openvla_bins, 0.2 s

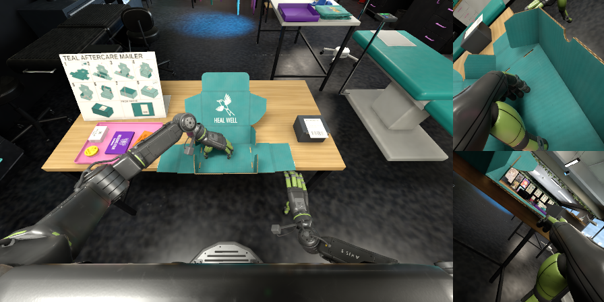R 253 174 733, 1 -1 100, 2 -100 -1, 96, tips 15 -36 106, 21 129 107, 3 130 108, -13 131 105, -31 125 83. L -37 23 739, 1 57 82, -100 3 -1, 81, tips 14 2 124, 21 -94 125, 4 -93 125, -13 -95 122, -28 -96 107. Base. Head 0 54. Camera 1430, 0 -58 -81

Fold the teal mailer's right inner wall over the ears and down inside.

127 116 115 128 128 128 255 128 130 130 128 126 130 128 125 130 128 126 130 129 126 130 128 128 128 128 128 128 209 128 128 128 128 128 128 128 128 128 128 128 128 128 128 128 128 128 128 128 128
